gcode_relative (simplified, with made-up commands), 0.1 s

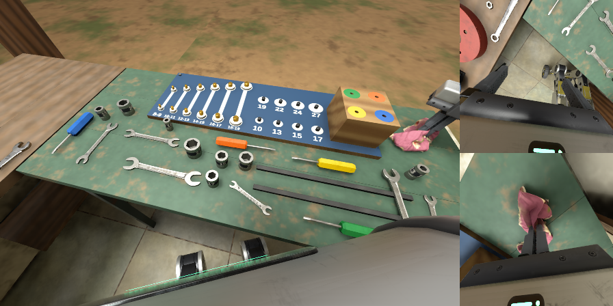R 313 -612 35, 0 0 -100, -82 -57 0, 3. L 328 406 216, 0 0 -100, 0 -100 0, 110. Base. Head -12 55. Camera 110 -15 388, 56 -12 -82, -21 -98 0

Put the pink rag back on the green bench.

T1 G91 G1 X0.4 Y-0.2 Z-3.3 A0.0 B0.0 C0.0 S5.7
